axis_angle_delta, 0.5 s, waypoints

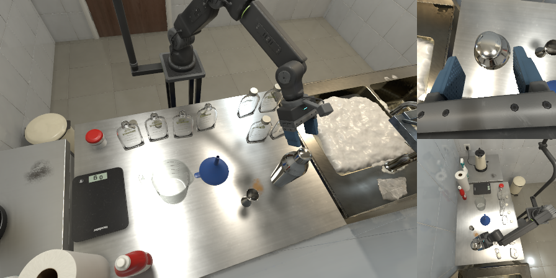R 608 219 265, 67 22 -70, 31 -95 0, 66. Camera 829 -180 770, -47 22 -86, 29 95 9

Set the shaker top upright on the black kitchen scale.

position: 2.8 0.7 -2.5; rotation: -0.02 -0.99 0.16 0.4
